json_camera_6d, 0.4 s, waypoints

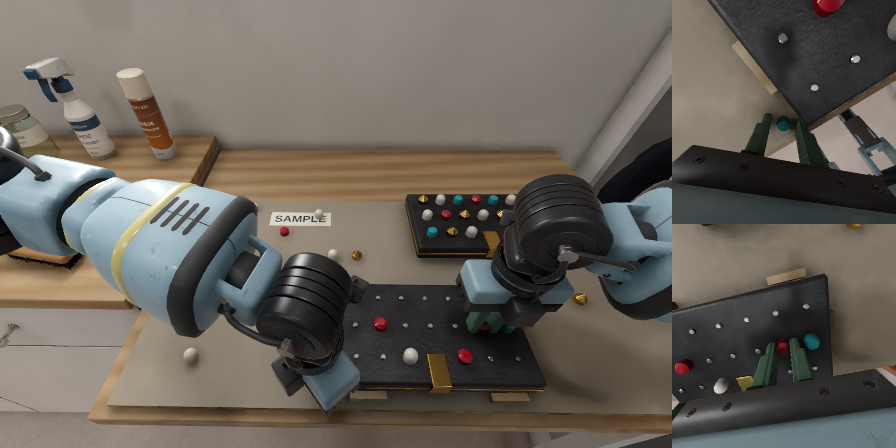R 214 143 445, 0 70 72, 100 0 0, 18. L -27 218 422, 0 70 71, 63 56 -55, 34. Base. Head 0 46. Camera 479, 0 -70 -72
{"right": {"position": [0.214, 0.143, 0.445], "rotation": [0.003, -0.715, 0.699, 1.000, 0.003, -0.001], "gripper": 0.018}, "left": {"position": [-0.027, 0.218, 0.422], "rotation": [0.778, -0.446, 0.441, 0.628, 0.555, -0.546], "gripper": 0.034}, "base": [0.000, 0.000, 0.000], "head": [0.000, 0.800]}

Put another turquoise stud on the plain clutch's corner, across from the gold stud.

{"right": {"position": [0.214, 0.145, 0.447], "rotation": [0.003, -0.715, 0.699, 1.000, -0.003, -0.007], "gripper": 0.033}, "left": {"position": [-0.027, 0.218, 0.423], "rotation": [0.778, -0.446, 0.442, 0.628, 0.555, -0.546], "gripper": 0.000}, "base": [0.000, 0.000, 0.000], "head": [0.001, 0.800]}
